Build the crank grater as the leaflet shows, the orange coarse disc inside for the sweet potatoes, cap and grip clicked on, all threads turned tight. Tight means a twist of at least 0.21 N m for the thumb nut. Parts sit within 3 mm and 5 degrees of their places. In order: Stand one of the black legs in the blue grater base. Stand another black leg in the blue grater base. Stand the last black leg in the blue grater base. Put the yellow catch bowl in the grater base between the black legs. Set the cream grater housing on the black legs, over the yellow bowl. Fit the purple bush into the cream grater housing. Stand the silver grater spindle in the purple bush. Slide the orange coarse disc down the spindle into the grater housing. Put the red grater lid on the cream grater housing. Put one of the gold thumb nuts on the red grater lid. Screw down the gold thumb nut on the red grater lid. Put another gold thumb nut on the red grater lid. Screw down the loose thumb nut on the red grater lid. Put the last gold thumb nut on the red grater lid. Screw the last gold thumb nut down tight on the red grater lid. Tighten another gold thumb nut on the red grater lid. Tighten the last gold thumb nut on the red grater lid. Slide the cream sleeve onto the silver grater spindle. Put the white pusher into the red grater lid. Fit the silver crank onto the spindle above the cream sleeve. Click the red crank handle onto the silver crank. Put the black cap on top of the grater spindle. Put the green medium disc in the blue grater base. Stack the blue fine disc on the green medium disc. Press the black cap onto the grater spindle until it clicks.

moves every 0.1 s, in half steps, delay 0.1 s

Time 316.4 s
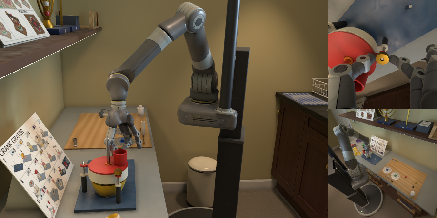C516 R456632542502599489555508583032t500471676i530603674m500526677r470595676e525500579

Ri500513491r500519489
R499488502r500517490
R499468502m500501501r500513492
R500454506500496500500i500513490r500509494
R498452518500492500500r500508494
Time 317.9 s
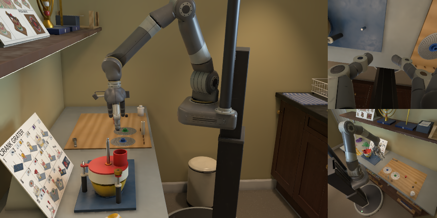C516 R445622599507600495474507596042t500466676i530625657m500532678r470625657e516490608

R476510623503448503500
R478512624502448501500
R477512621502448501500e467508533
R477512621501448503500e467510533
R479514622501448503500
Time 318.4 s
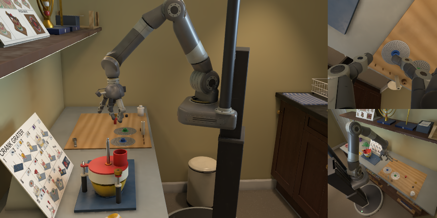C516 R439626633506600499430505571042t500466676i530625657m500532678r470625657e507491619

R478516624501448503500
R477516621501448503500
R477516621501448503500
R477518621501448503500
R477520621501448503500
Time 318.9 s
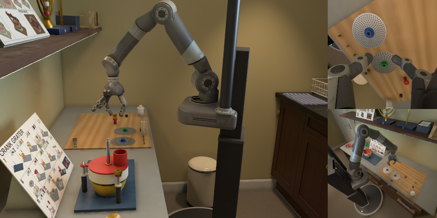C516 R433630664505600502406504533042t500466676i530625657m500532678r470625657e498495631

R479520622499448502500
R479520622499448502500
R479522622499448504500
R479522622499448504500
R477522621499450502500
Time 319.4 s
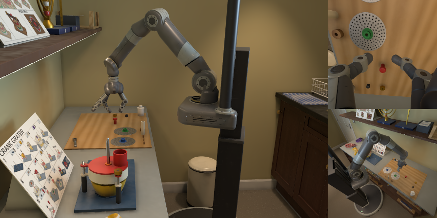C516 R426636702502600502403502478042t500466676i530625657m500532678r470625657e488506656

R477524621499450502500
R477524621499448502500
R479524622501448504500e488562579
R479524622501448504500
R476526619499450502500
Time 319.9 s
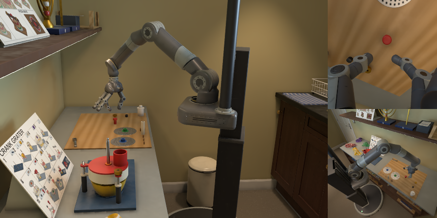C516 R420643733500600501422501437042t500466676i530625657m500532678r470625657e484519675

R478532611500454500500
R481540598499458502500
R487540570501470503500
R492538540501484503500
R493528514502492501500
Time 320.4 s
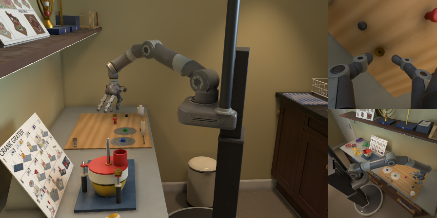C516 R416654759500600499451499413042t500466676i530625657m500532678r470625657e482547696

hold
hold
R500498500
hold
R502504501
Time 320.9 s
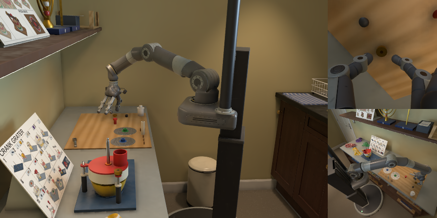C516 R415655760500600500452500412042t500466676i530625657m500532678r470625657e482549696

R504508499
R504520499
R503534499
R503534499
R500522500
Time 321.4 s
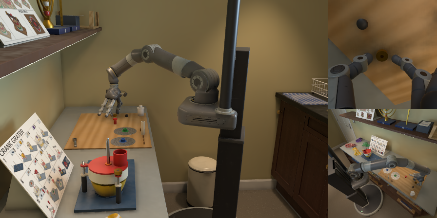C516 R416661760500600500452500412042t500466676i530625657m500532678r470625657e481552697

R500510500
hold
Rt500506500m500495500
hold
Rm500495500
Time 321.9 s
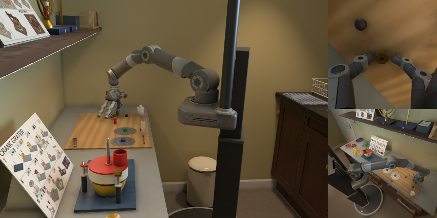C516 R416662760500600500452500412036t500469676i530625657m500528678r470625657e481552697

Rt500506500m500495500
Rm500495500
Rt500506498i500498502m500492498r500499501
Rt500511497i500494505m500485495r500495504
Rt500513496i500493506m500483494r500491507
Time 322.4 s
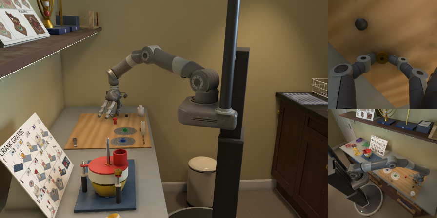C516 R416663760500600501452501412024t500474676i530622659m500521677r470623659e481552697

Ri500492506r500492506
Ri500492506r500492506
R501498498t500510497i500492506m500486495r500492505
R501492498i500492505m500487496r500492505
R500484500t500509497i500492505m500488496r500492505
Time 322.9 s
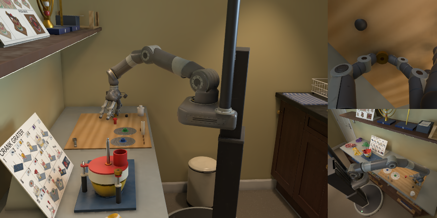C516 R416662759500600500452500412022t500476675i530610668m500521677r470609668e481552697

R500474500t500508497i500492505r500492505
R500474500t500507498i500492505m500489496r500492505
R500480500m500490497r500491504
R500488500
Rt500506498r500495502
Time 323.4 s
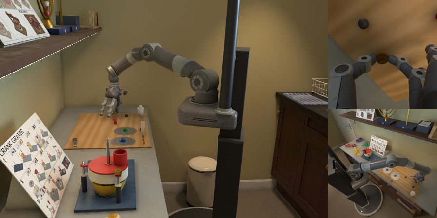C516 R416657760500600500452500412023t500476676i530600675m500522678r470597675e482549697

Rm500491497
hold
hold
R501488485499498502500
R502476467499496502500t500505498
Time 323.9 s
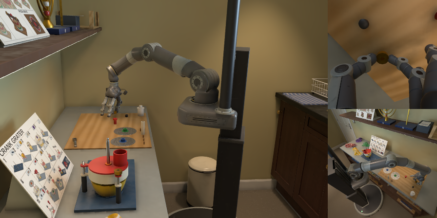C516 R416656758500600500453500412023t500476676i530600675m500522678r470595676e482547696

R500472441500494500500
R499478415501492498500
R498480395501488498500t500506499m500490497
R500480383498486499500t500507498m500489496
R502482379498486499500t500508498m500488496
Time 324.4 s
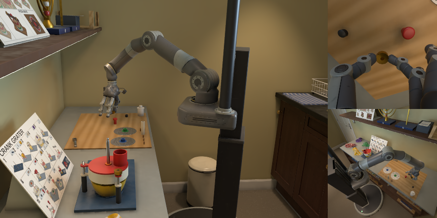C516 R416650737500600500460500408023t500475676i530600675m500522678r470595676e483531687

R502486379498488499500m500489496
R500486379498488499500t500507498m500490497e503448439
R502484379498486499500t500506498m500491497e503454439
R503484382498486499500
R503484380499486497500m500492497
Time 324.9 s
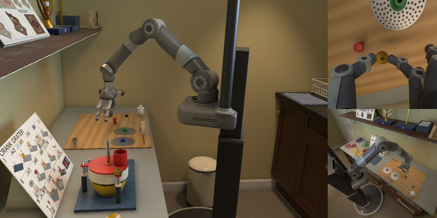C516 R417646700499600499473499404023t500476676i530600675m500522678r470595676e485513668

R502484379499486497500t500505499r500501500
R502486379498486499500i500500499
R501486381500486500500m500491497
R501484381500488500500t500506498i500499500
R502484379498488499500i500496502r500499500
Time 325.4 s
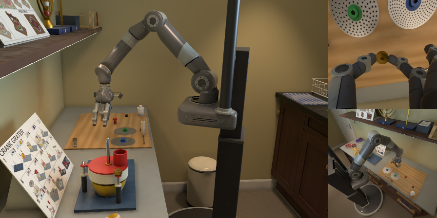C516 R417641666500600500486500401023t500475676i530599674m500522678r470596676e488505653

R503486382498486499500i500497501m500492498
R503486382498486499500t500505499r500501499
R503484380498486499500i500501500r500502499
R502484379498486499500i500502499m500492498r500502499e503490444
R501484381499486497500t500504499i500503499m500494498r500503499e503494444
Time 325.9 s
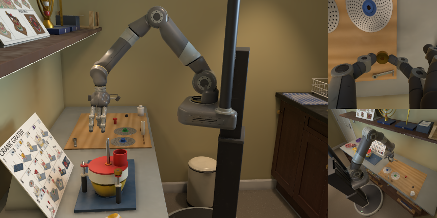C516 R418637633500600499500499400023t500475676i530597675m500522678r470596675e490501638

R503484380501486498500t500503499i500505497m500495498r500506497e503498452
R503484380500486500500i500508496m500496499r500508496e504498455
R503484380498486499500t500502499i500510495m500497499r500510495
R503486380498486499500i500510494r500510494
R503486382498486499500i500507495r500508495
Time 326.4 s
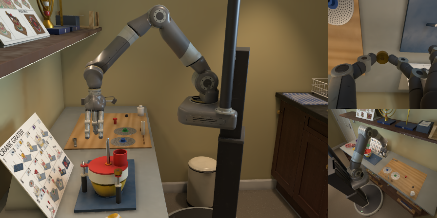C516 R419633599501600499513499401024t500475676i530609669m500523678r470608669e490501625

R505484381498486499500i500505497m500495498
R505482381499486502500t500504499i500501499m500493498r500501500
R505482381499486502500i500496503m500493498r500496502
R505484381498486499500t500506498m500492497r500494504
R505484381498486499500i500493504r500494504
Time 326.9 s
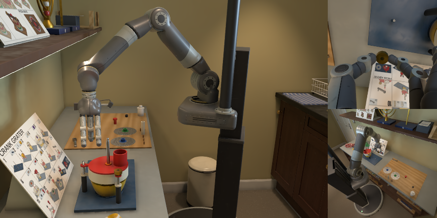C516 R420628565501600498526498404024t500475676i530610669m500522678r470608669e489505612

R507482381500484500500i500495503r500493504
R510480380500484500500i500495503r500495503
R512480381497484501500t500506498i500494503m500490497r500495502
R512482385497484501500t500507498m500489497r500495502
R512488396500484500500i500495502r500495502
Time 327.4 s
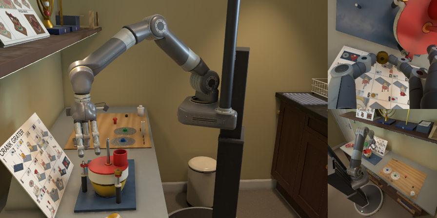C516 R423623532502600498541498409023t500475676i530601674m500522678r470600674e486514596

R513496411500486500500i500495502r500495502
R510508438497492501500t500506498i500496502m500491497
R507516464497496501500m500492497
R501512485t500505499i500499500m500493498r500501500
Ri500502499r500503499
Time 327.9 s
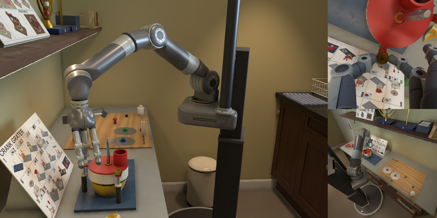C516 R425625517502600499548498412023t500475676i530595676m500522678r470596675e485522587

Rt500504499i500504498r500504499
Ri500505498m500494498r500504498
Ri500505497r500504498
Rt500503499i500506497m500495498r500505497
R499502502i500507496r500507496
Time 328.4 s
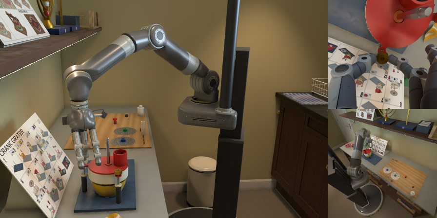C516 R425625517502600498548498412024t500475676i530602672m500522678r470602673e485522587

R500506500i500507496r500507496
R500510500502500501500t500504499i500504498m500493498r500504498
R500512500t500505499i500499501m500492498r500499501
R500512500t500505498i500494503m500491497r500495503
R499512502i500494503r500495503
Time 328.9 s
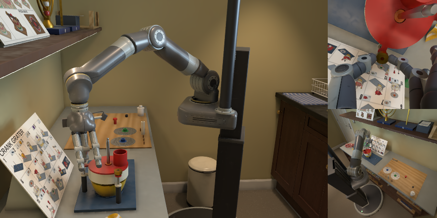C516 R425628517501600499548499412024t500475676i530606671m500522678r470606671e485523586

R500510500i500495503m500493498r500496502
R500506500t500504499i500498501
R500502500t500505498i500498501m500491497r500497501
Rt500506498i500497502r500496502
Ri500496502r500495502
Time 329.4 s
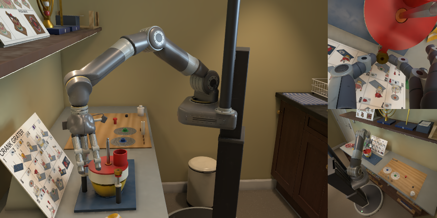C516 R425630517501600499548499412023t500475676i530600674m500522678r470600674e485524586

Ri500495502m500490497r500495502
hold
R502500501i500498501r500498501
R502502501
R502504501502500501500
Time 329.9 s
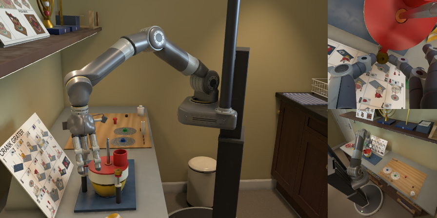C516 R425630517501600499548499412023t500475676i530595676m500522678r470595676e485524586

R502504501
R502504501501500503500
R502504501
R504502501499524502500e512494490
R504502501500566500500
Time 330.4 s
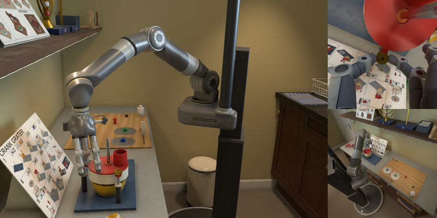C516 R425631517500600500541500409023t500475676i530595676m500522678r470595676e486523585

R504502501500594500500
R502502501500604500500
R504500501500604500500
R504502499500604500500
R503502499500604500500
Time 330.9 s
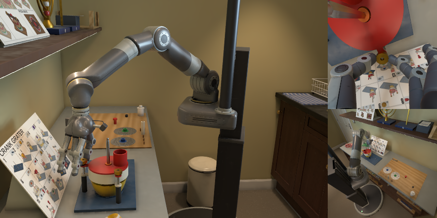C516 R425631517499600500449500414023t500475676i530595676m500522678r470595676e491523580

R503500499498604499500
R503502499498606499500
R503502499500604500500
R503500499500604500500
R503500499500604500500
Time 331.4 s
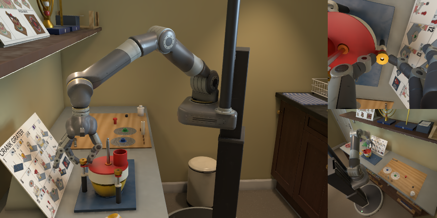C516 R425631517499600500400499497023t500475676i530595676m500522678r470595676e496523574

R503500499500604500500
R501502496498604499500
R501500498497602501500
R501500498500602500500e526512471
R501500498500604500500
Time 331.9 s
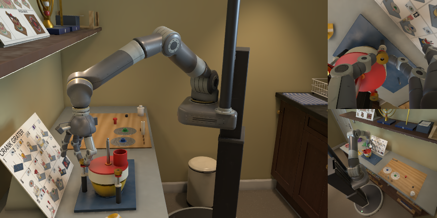C516 R425631517500600500443500582023t500475676i530595676m500522678r470595676e502525568

R501500498500604500500
R501500498500602500500
R501500498500602500500
R501500498499602502500
R500500500499602502500
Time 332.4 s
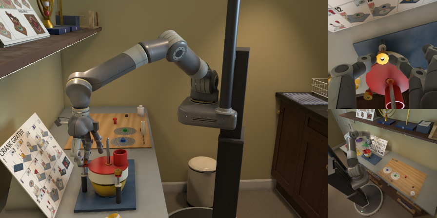C516 R425631517500600500539500592023t500476675i530595676m500522678r470595676e507529561

R500500500500578500500
R500500500500536500500
hold
R500500500500500500500
hold
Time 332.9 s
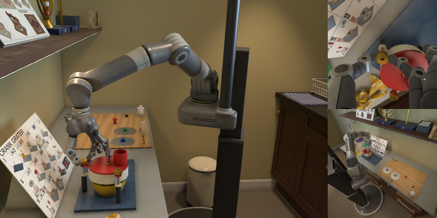C516 R425631517500600500569500572023t500476676i530595676m500522678r470595676e509531559

hold
Rt500503500m500495499
R500502500500492500500t500501500m500499500
R500502500500452500500t500499500m500501500
R500502500500412500500t500497500m500503500
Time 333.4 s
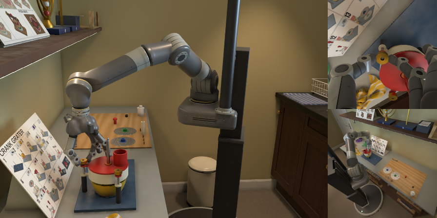C516 R425632517500600500556500583025t500475676i530595676m500523678r470595676e508530560

R499502502500396500500t500496500m500504500
R499500502500394500500
R500498500500394500500i500504498r500504498
R500498500500392500500i500516491m500501500r500515492
R499498502500392500500t500499500i500520489r500517491
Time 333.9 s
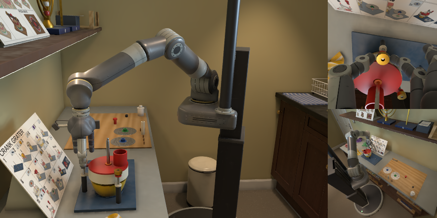C516 R425632517499600500458499591033t500471676i530600673m500527678r470600673e502526567

R499500502500394500500i500519488r500516490
R502500501501394498500i500514490r500514490
R502500501501394498500i500506495r500512491
R500500500500394500500i500505496
R500498500500394500500i500505496r500504497e485496518
